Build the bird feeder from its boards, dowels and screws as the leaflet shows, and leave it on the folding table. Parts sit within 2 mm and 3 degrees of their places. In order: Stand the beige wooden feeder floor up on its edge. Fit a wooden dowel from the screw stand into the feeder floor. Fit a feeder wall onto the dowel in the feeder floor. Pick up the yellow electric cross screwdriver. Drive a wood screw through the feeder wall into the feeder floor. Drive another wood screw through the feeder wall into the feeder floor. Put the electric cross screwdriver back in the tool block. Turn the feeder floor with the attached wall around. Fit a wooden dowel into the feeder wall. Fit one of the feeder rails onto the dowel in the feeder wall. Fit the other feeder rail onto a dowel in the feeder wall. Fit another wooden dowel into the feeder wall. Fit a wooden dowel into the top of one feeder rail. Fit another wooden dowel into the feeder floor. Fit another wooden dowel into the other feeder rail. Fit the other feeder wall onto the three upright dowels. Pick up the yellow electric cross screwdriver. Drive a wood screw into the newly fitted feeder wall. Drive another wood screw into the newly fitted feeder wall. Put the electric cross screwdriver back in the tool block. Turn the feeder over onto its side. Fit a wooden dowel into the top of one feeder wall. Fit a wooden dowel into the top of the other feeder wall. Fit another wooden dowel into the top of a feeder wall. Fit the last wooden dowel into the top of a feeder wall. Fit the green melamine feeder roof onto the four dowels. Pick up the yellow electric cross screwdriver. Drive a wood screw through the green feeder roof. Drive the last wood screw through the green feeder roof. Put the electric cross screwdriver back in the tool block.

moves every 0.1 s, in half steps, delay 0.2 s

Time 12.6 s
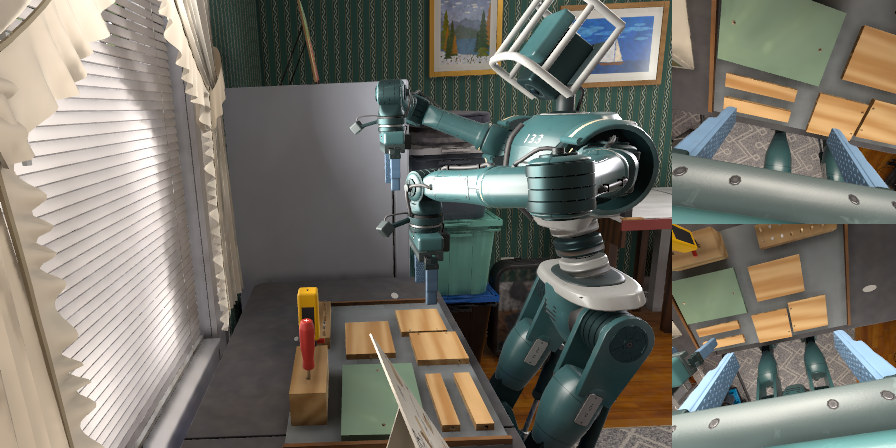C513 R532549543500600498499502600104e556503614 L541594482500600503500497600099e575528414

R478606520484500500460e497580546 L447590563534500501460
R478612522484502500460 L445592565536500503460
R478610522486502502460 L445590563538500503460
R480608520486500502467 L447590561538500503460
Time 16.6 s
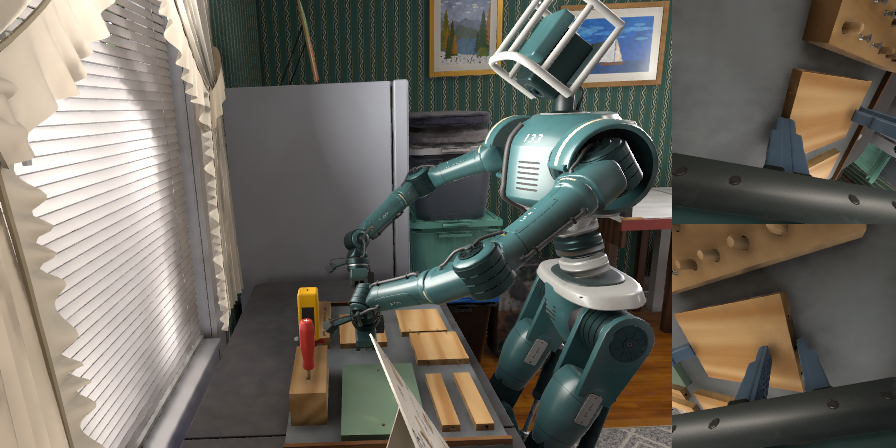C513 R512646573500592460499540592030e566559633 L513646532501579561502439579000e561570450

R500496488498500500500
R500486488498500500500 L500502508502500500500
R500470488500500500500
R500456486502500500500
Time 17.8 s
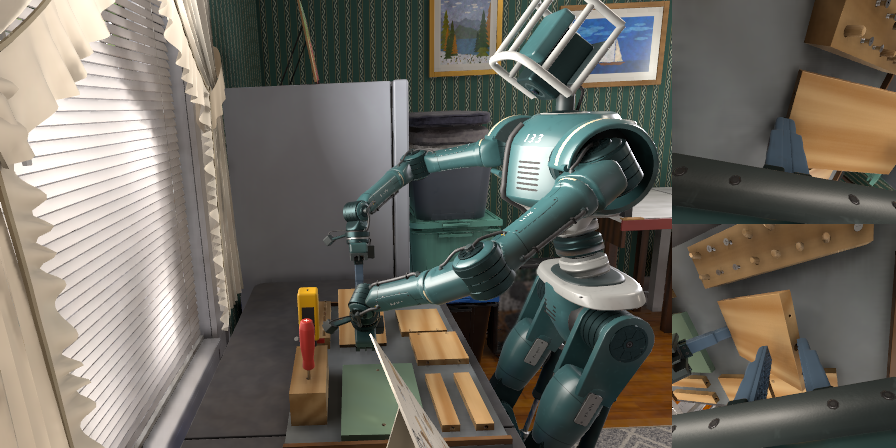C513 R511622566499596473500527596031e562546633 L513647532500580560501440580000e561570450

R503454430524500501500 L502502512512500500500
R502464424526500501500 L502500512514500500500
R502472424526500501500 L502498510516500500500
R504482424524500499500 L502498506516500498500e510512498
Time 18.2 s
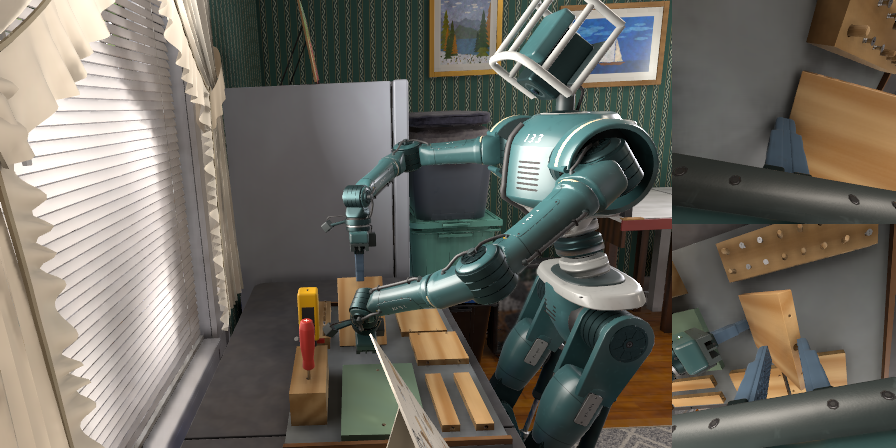C513 R511610554499600491500509600031e553537621 L513647532500577564501436577000e563572450

R503488430522500498500 L502496500514500498500
R501494436522500500500 L500486492
R501498442520500500500 L500476484504500500500
R503500450516500500500 L498478480
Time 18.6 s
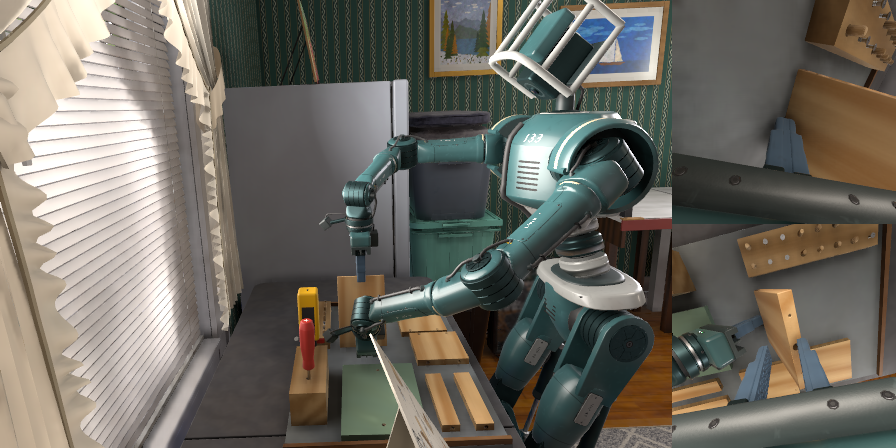C513 R512605539500600509500491600030e547533601 L513647531501571571501429571000e565574449

R503502462512500500500 L500488482
R502502480 L500496490
R500502492
hold
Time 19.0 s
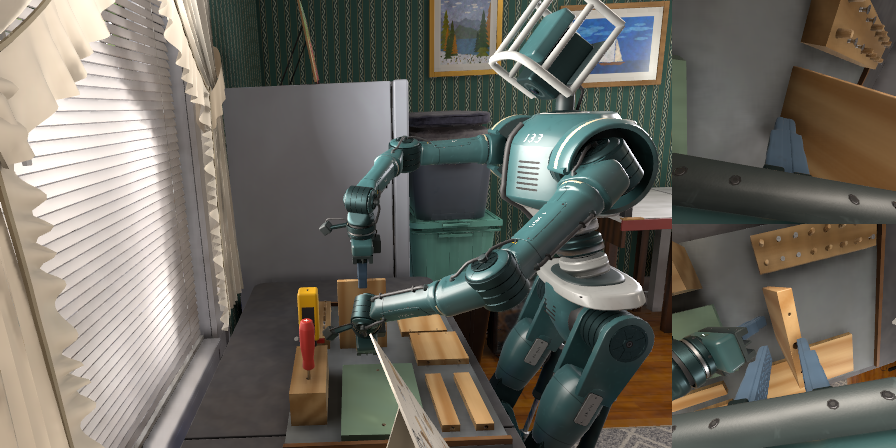C513 R512605530500598521500479598030e546532584 L513643528500570571501429570000e566573444

hold
hold
hold
R500490500 L502488492
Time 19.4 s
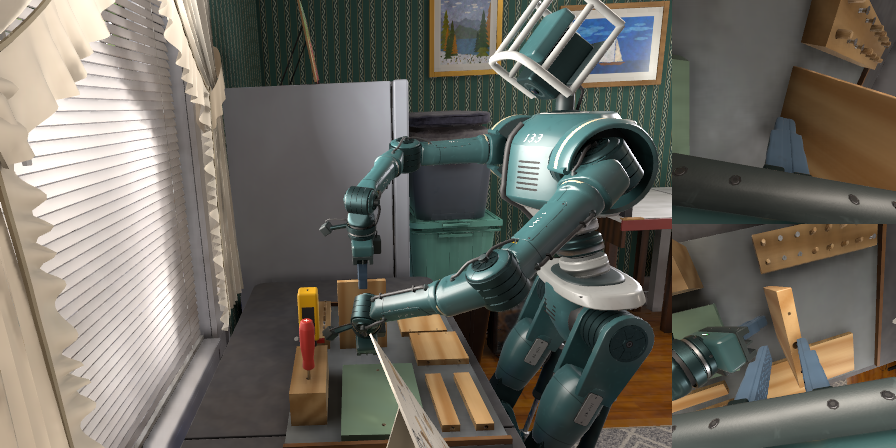C513 R512605530500598520500480598030e546533583 L513643527500570571501429570000e566573444

R496478504500500502492 L504474482498500502538
R482460518494498512500 L517456466492498510500
R465454535490498522500 L533444457484494516500
R461476557489498524500 L547442463478490522500
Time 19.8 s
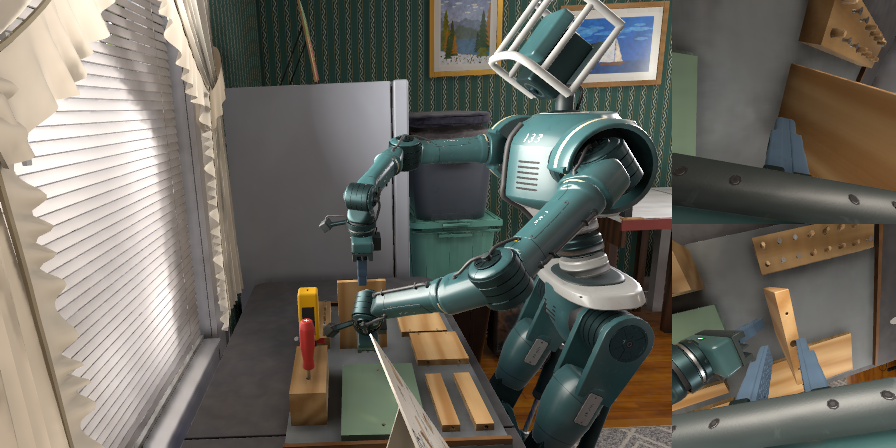C513 R511602530499598520500480598024e546531583 L514640525499571570502430571002e566571441

R462506571492498520500 L553446473473490525500
R464524575494498518500 L552452485473490525500e501432462
R469528567494498514500 L548456499473490525500
R473528561494498512500 L544460507471488525500
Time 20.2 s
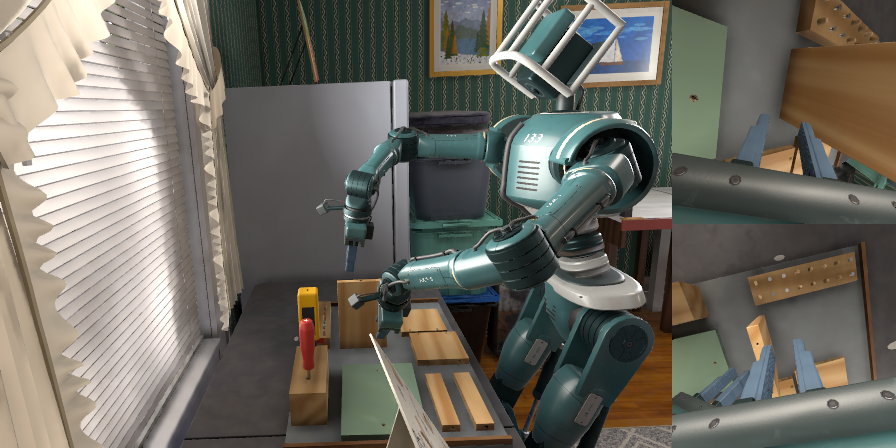C513 R503599543483598513501487599022e546527598 L523627518482580557508443582038e568557426

R473534565496500512500 L538456515469486529500
R468544575496500514500 L531444533463484537500
R464558585494498514500e523520562 L521434548457482543500
R462566587492498516500 L499424560457482543500
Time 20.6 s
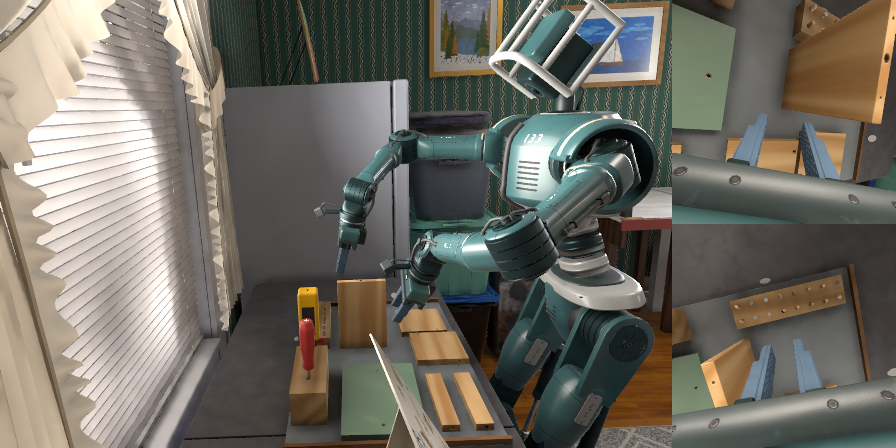C513 R497605556473596509501491600022e549529611 L532618519460584537510463593038e568553425

R464574581494498516500 L485424560459484539500e429482647
R466582571494500516500 L479438548469488529500e447462621
R469584557494498516500 L483458532480492520500
R475572537494498514500 L490480514490496510500
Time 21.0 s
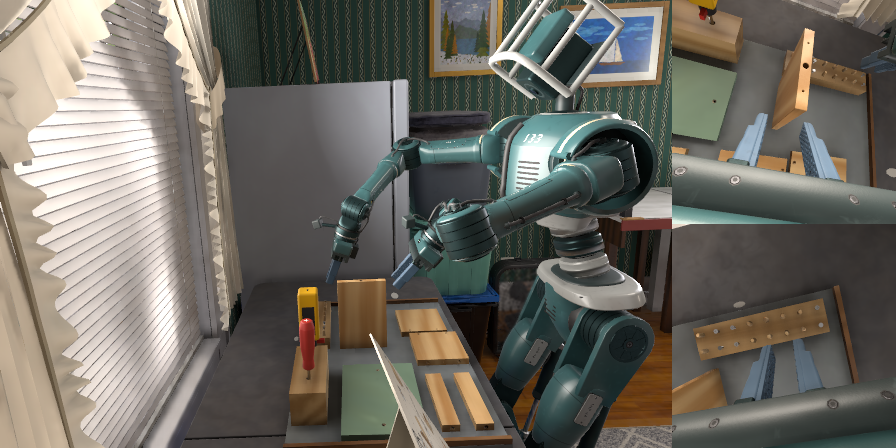C513 R490620574463593504501496600022e554535623 L532602531433574509505493600038e554553450

R484550520496500512500
R492524508 L500500500
R498508502 L500500502500500500500
hold
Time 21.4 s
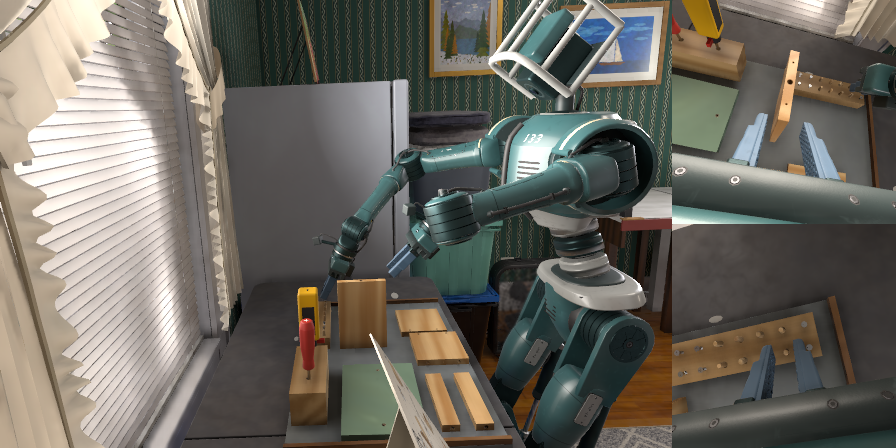C513 R485634581455589500500500600022e556545625 L530598534429570502502499600038e550549460

hold
R500508498500498500500 L494508500
R498516496 L484518500
R498524496 L472528499
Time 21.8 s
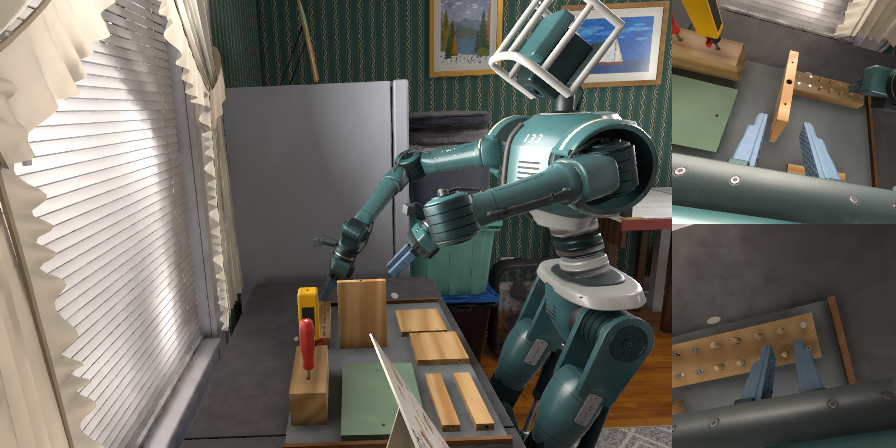C513 R485634581455589500500500600022e556545625 L530598534429570502502499600038e550549461

R500526496 L464536499500498500500
R502522500 L460540499
R500512500498500500478 L462538499
L470530499e502506500
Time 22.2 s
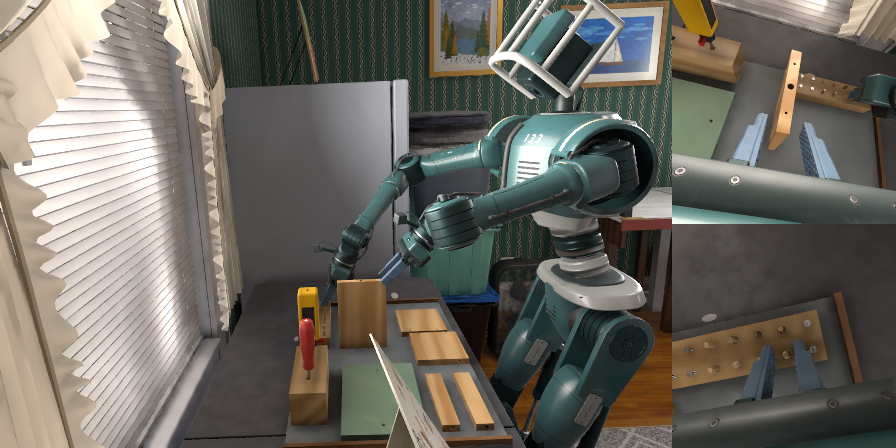C513 R485639581455589500499500600022e556548624 L524605534429570501501499600038e551551460

R500502500 L478522500e500500502
L488512502
hold
hold
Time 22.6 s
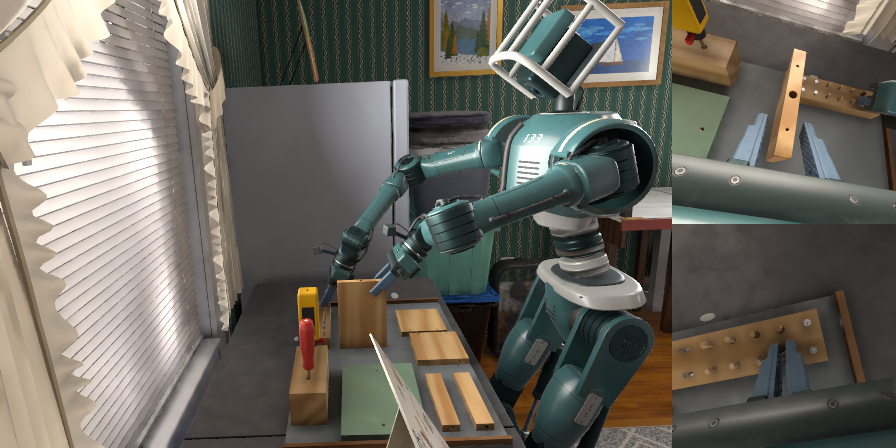C513 R485640581454589499499501600006e556549623 L518611534429570501501500600038e551553461

L500500500500500500462
hold
hold
hold
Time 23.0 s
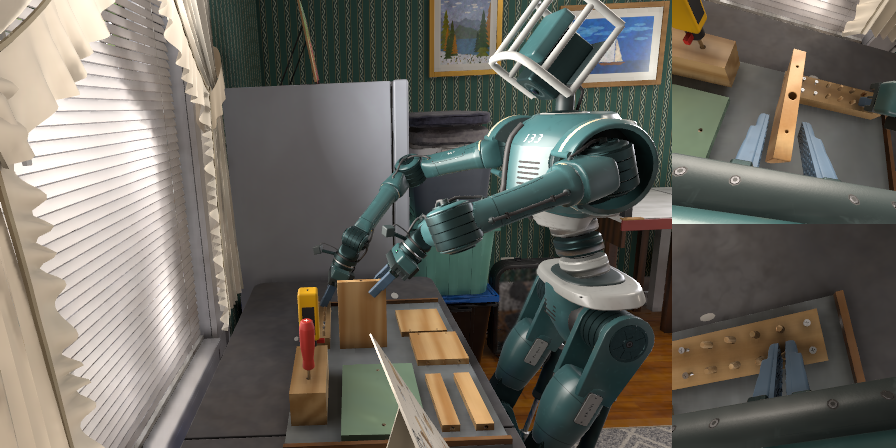C513 R485640581454589499499501600006e556549623 L518611534429570501501499600025e551553461

hold
hold
hold
hold
hold
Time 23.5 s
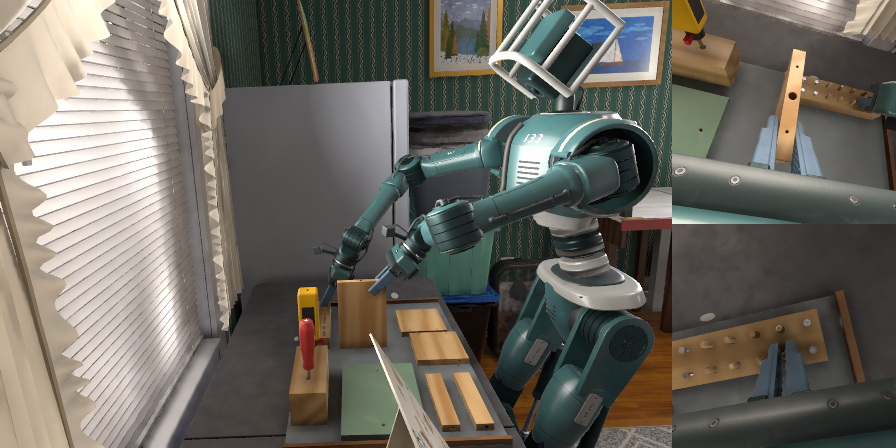C513 R485640581454589499499501600006e556549623 L518611534429570501501499600015e551553461

hold
L500498500
L500490500
L500480502500504500500
L502472508500524500500
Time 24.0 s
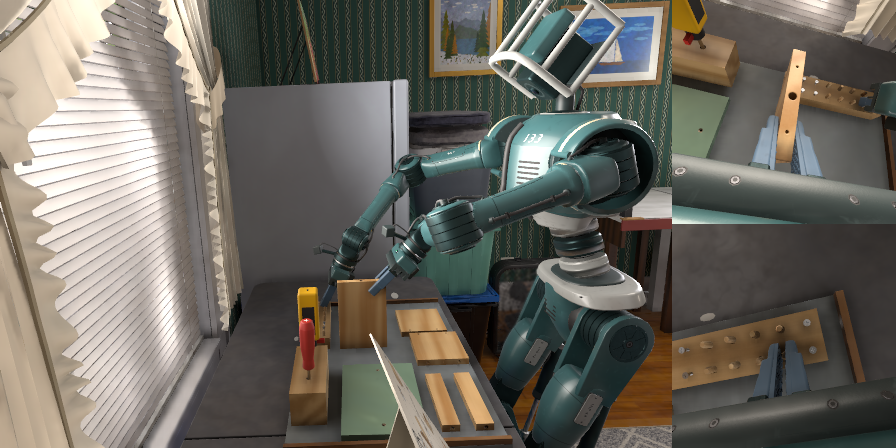C513 R485640581454589499499501600006e556549623 L518611534429570501501500600014e551553461

L506472514500544500500
L510482518500560500500e505460444
L512492522500568502500e509462442
L512496522500572502500e511458444
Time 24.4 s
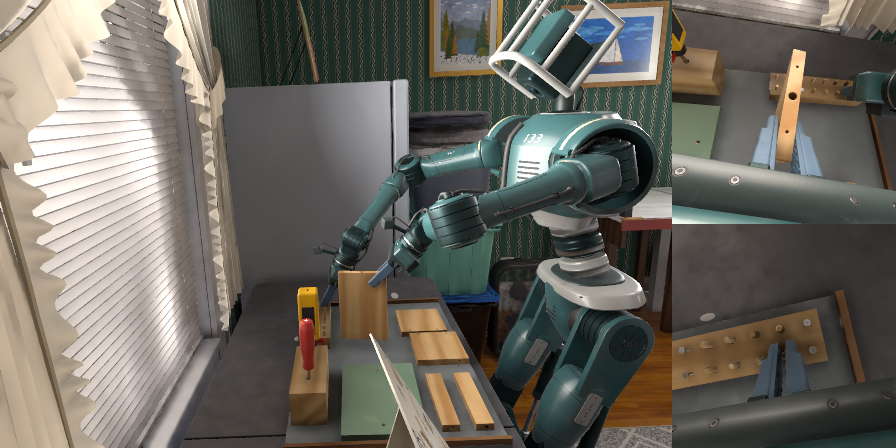C513 R485640581454589499499501600006e556549623 L519605537432570521529500596014e551547453

L514498522500572500500e511458454
L516502520500572500500e509452466
L518508518500568500500
L512522512500546500500
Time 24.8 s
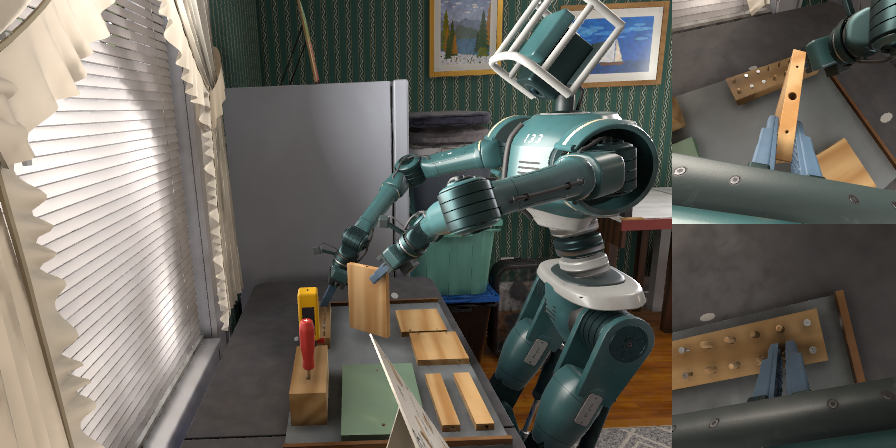C513 R485640581454589499499501600006e556549623 L522605541448570548569500573014e553541444

L504532504500518500500
L500526500500504500500
L500514500
hold
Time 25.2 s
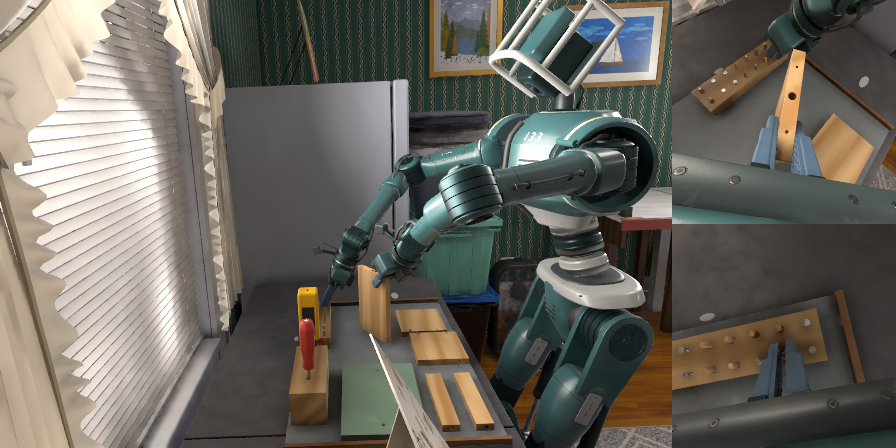C513 R485640581455589499500500600006e556548623 L524611543463571561586501551014e553537443

hold
hold
hold
R500494500
R500486500
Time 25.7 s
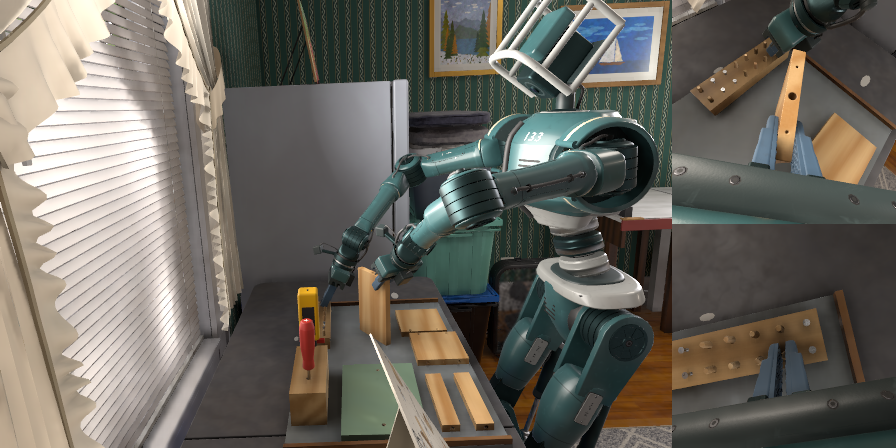C513 R485640581455589499500500600006e556548623 L524611543463570561586501551014e553537443

R498474500
R498464500
R498456498
R498450494500496500500
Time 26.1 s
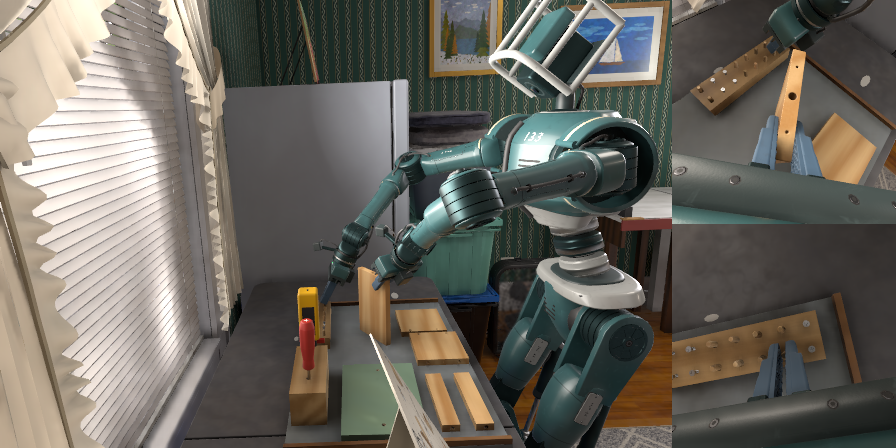C513 R485636581455589499499500600006e556547624 L524611543463570561586501551014e553537443

R499430476500486500500
R501410458500478498500
R511402442500472500500
R525408435502472500500
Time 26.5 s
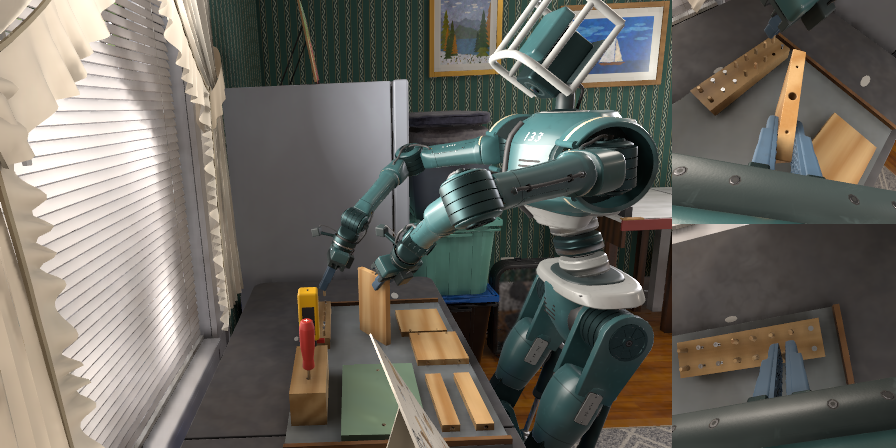C513 R485623577454589496493501600006e557541627 L524611543463570561586501551014e553537443

R541416433502472500500
R553422433500474498500
R563432435500474498500
R573440434500474500500
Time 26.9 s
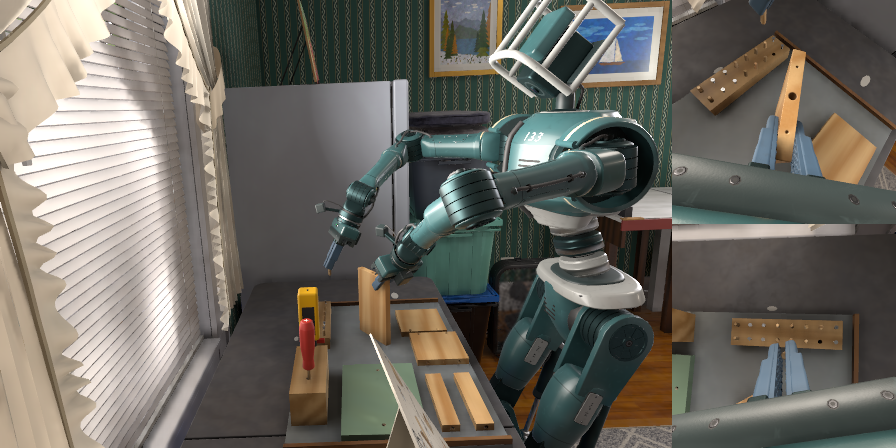C513 R493602562456589487471500596006e557528628 L524611543463570561586501551014e553537443

R583454436500474500500
R587466440500472500500e502472496
R579500458500472498500
R562532477500474498500
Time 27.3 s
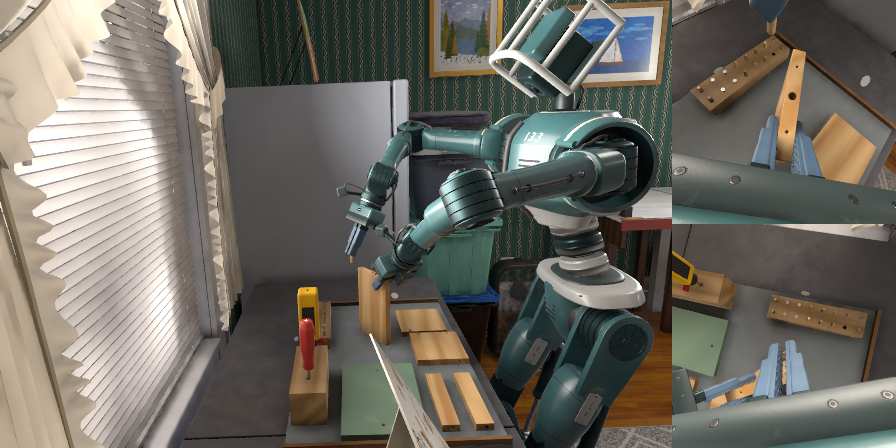C513 R508592550459589480455500589006e557524628 L524611543463570561586501551014e553537443

R536538493498484498500
R514526498
R502512500
hold
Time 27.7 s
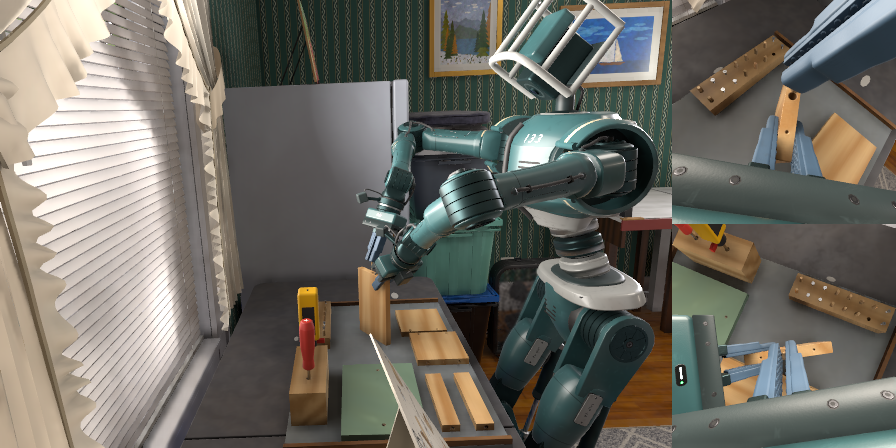C513 R518596546463589474442500582006e558524629 L524611543463570561586501551014e553537443

hold
hold
R498502500500500502500
R498506498
R500510498
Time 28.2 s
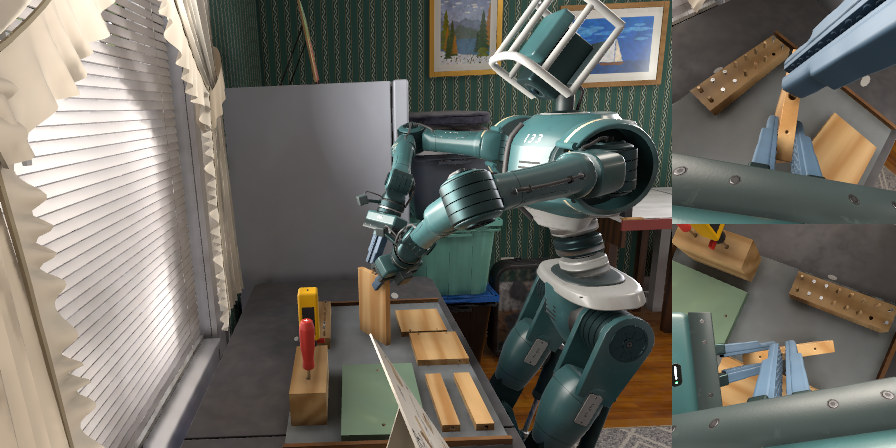C513 R519597546463589473442501582006e558525629 L524611543463570561586501551014e553537443

R500512500
R498516500
R498516500
R498518500
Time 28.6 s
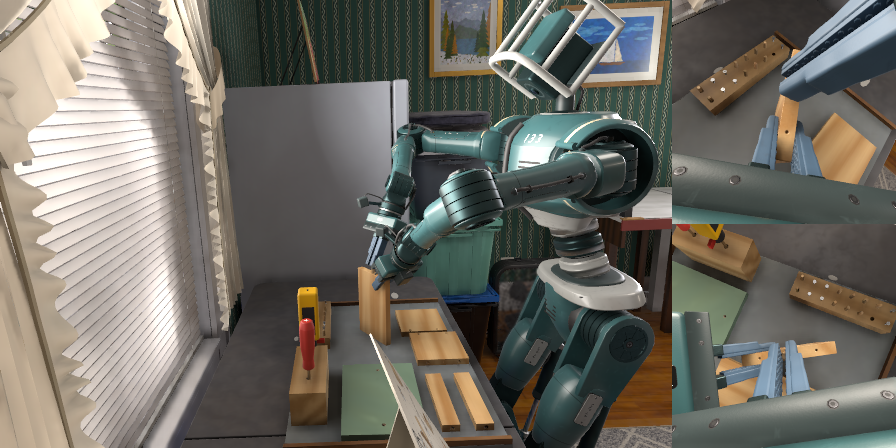C513 R518599545462589474442500582006e557526629 L524611543463570561586501551014e553537443

R498518500500500500500
hold
R498516500
hold
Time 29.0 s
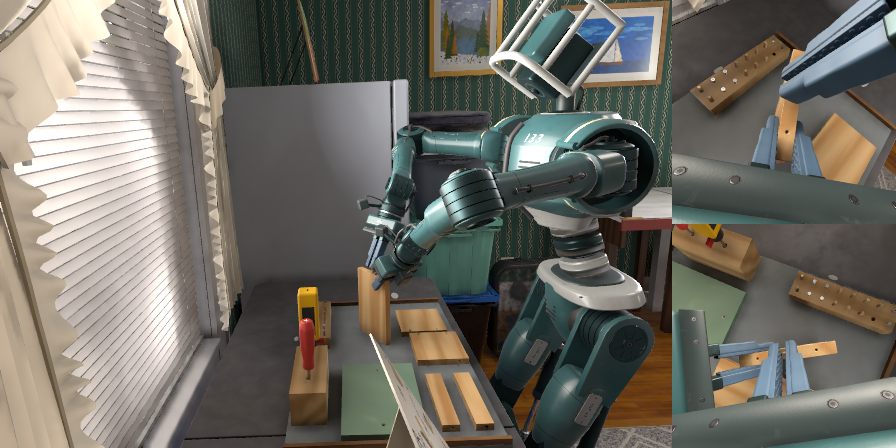C513 R518600545462588473442500582006e557527629 L524611543463570561586500551014e553537443

hold
R498508500500500500510
R498502500500500500509
R498500500
R500494500
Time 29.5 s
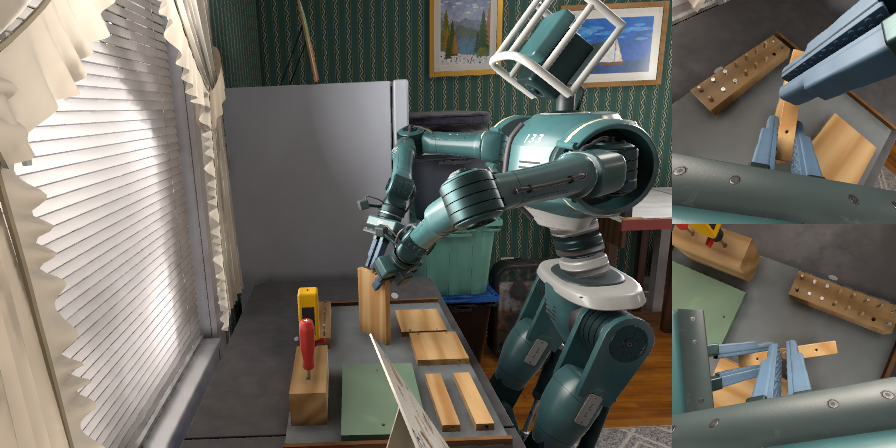C513 R518601545462588473442500582012e557527629 L524611543463570561586501551014e553537443

R500484500502500500500
R498476502504500496500
R498482506514500480500
R498494512525500463500
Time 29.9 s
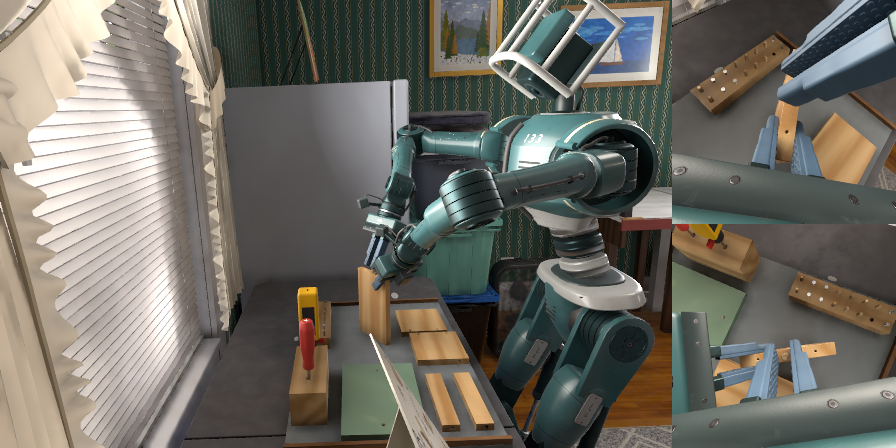C513 R518598545462589474442499582015e557526629 L524611543463570561586501551014e553538443

R498500512531500455500
R498502512531500455500
R500510508523500464500
R502520506514500478500
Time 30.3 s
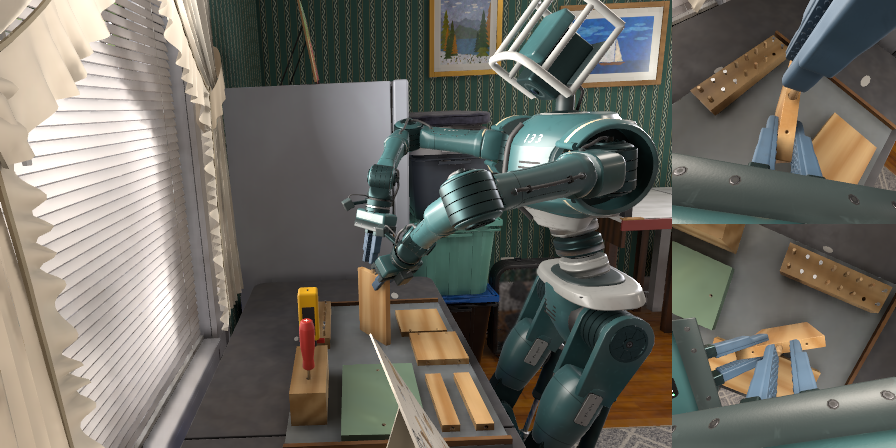C513 R518597548486599491442500582015e554522621 L524611543463570561586501551014e553538443

R502528504
R500536504
R500546504
R500552504
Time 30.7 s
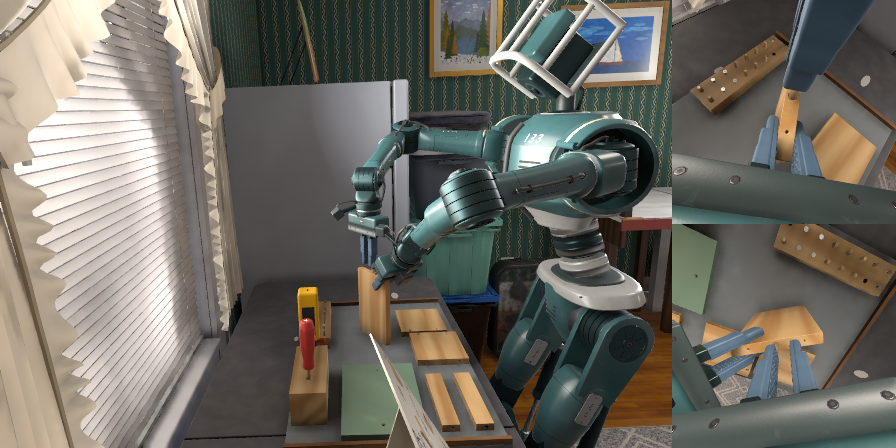C513 R518600548500600499442501581015e550523613 L524611543463570561586501551014e553537443

R500556504
R500556504
hold
hold
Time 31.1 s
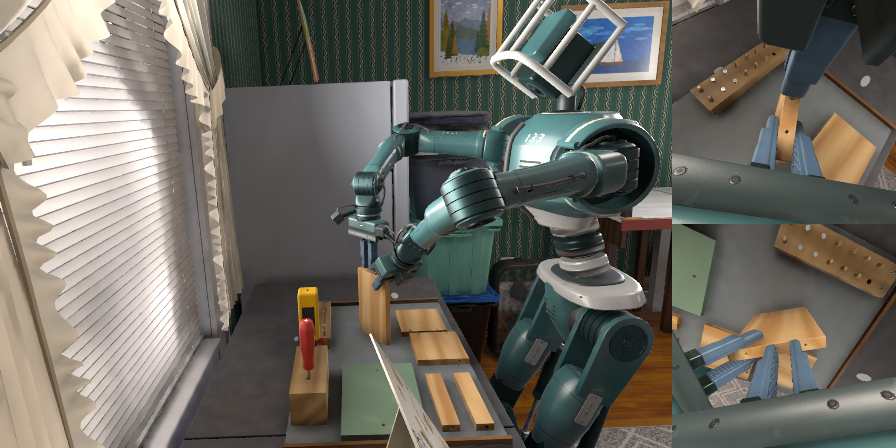C513 R517602548500600498442501581015e550525613 L524611543463570561586501551014e553537443

hold
R496504500500500500500 L496504500500500500523
hold
hold
hold
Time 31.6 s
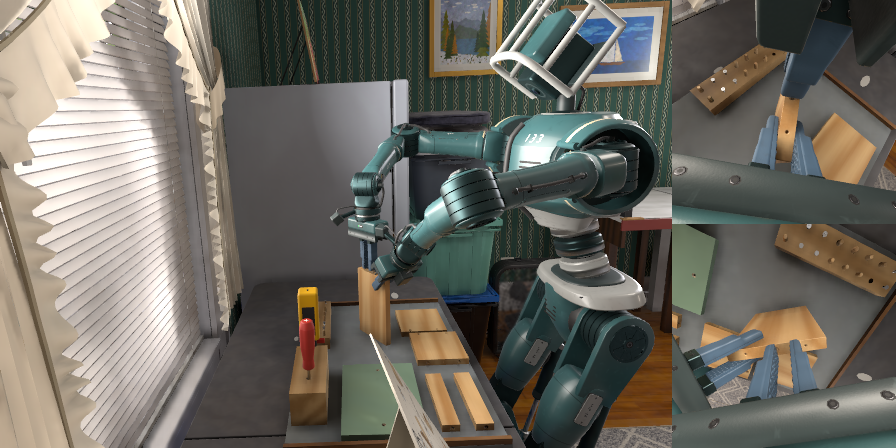C513 R517602548501600498442502581015e550525613 L524611543463570561586500551014e553537443

hold
hold
hold
hold
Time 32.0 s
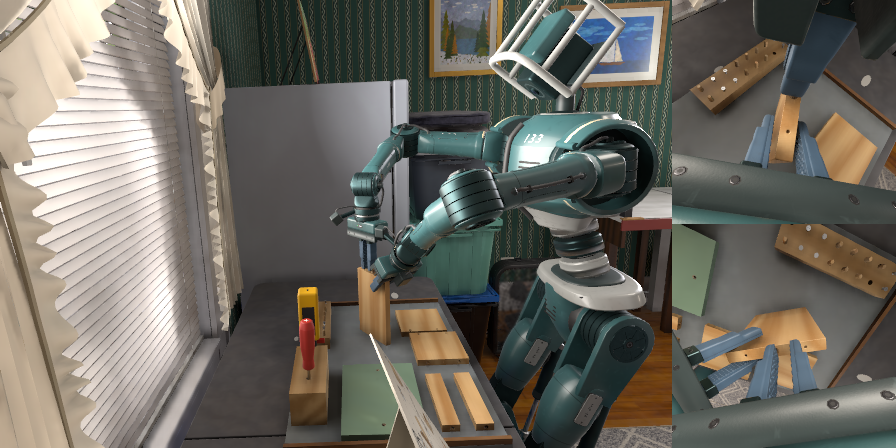C513 R517602548500600498442502581015e550525613 L524612543463570561586500551032e553538443

R500486500 L504488490
R506472502500500500540 L512476478
R532468513500498500540 L521460466
R561482525502494500540 L527452461
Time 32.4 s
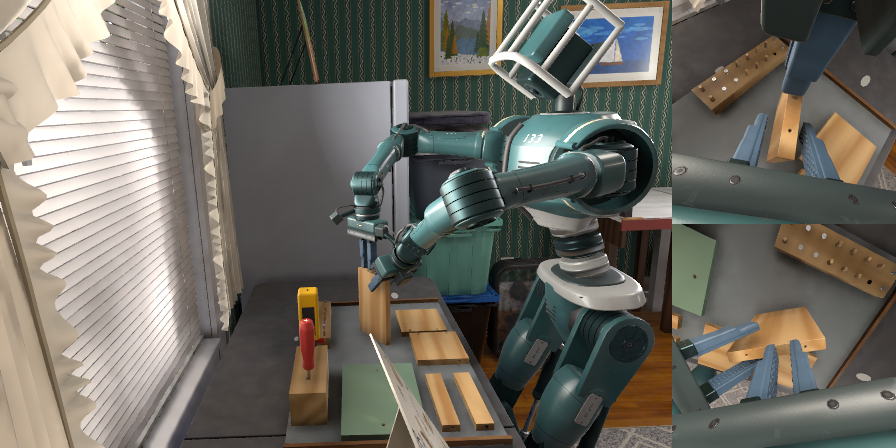C513 R517600548500600498442502581015e550525613 L524610541463570561586501551037e554537442

R577516534502494502540 L523456464
R583552534500496500532 L517470472
R579576532500496498500 L508486486
R571584530e509532524 L502496496
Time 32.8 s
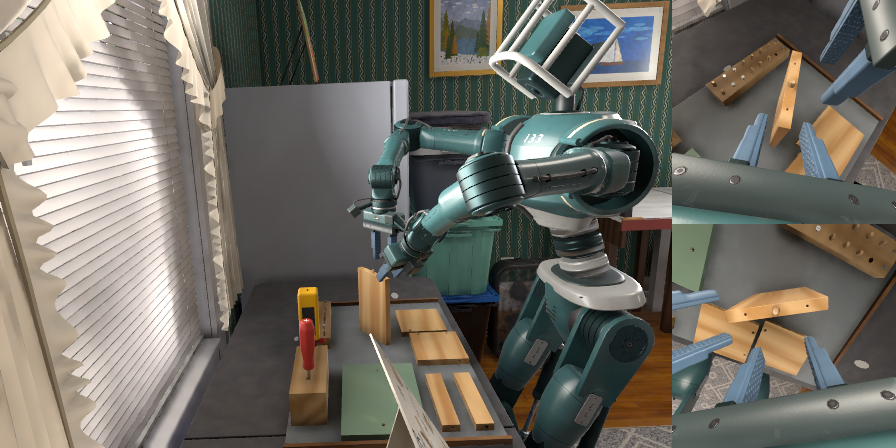C513 R532602554500600499439501579055e554523623 L529601533463570561586501552037e559529432

R567590527500498500500e508536518
R560594523500498500500
R548602519502496500500
R536602515
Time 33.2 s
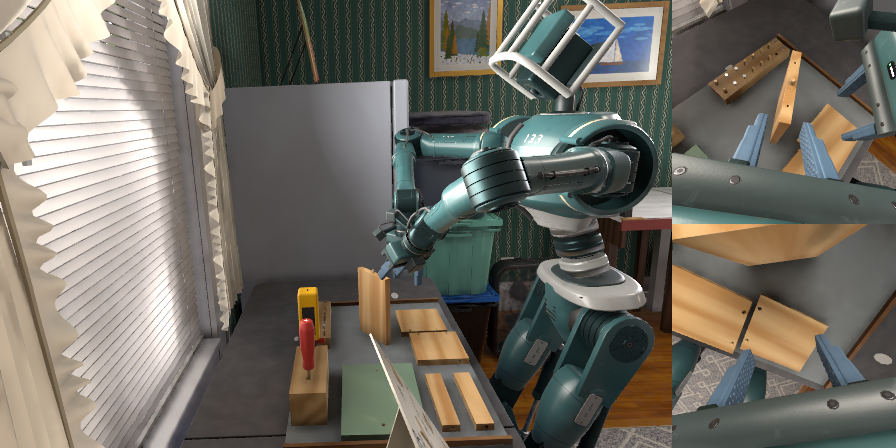C513 R547621560500600499437501578069e556532627 L529600533463570561586501551037e559528432

R526586511500496500500
R514562506
R506534502
hold
